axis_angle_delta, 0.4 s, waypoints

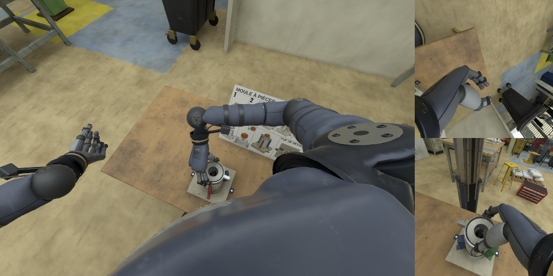R 256 -123 194, -32 -29 -90, -65 76 -2, 84, tips 15 -6 125, 23 93 126, 7 93 125, -10 43 56, -22 42 51. L 514 195 346, 92 -38 -6, -5 -26 97, 24, tips 15 -27 125, 24 -66 126, 7 -66 125, -10 -40 66, -22 -39 60. Base. Head -26 62. Camera 108 -29 801, 42 -21 -88, -45 -90 0

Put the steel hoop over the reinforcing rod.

right position: 0.0 0.0 -0.8; rotation: -0.42 -0.91 -0.05 0.1; gripper: 6.9; thumb: 0.1 1.9 0.3; index: -0.1 -0.9 0.1; middle: 0.0 -1.1 -0.1; ring: 0.0 -0.1 0.0; little: 0.0 0.0 0.0
left position: 0.0 0.0 0.0; thumb: 0.0 0.1 0.0; index: 0.0 0.0 0.0; middle: 0.0 0.0 0.0; ring: 0.0 0.0 -0.1; little: 0.0 0.0 0.0
head: 0.0 -0.1
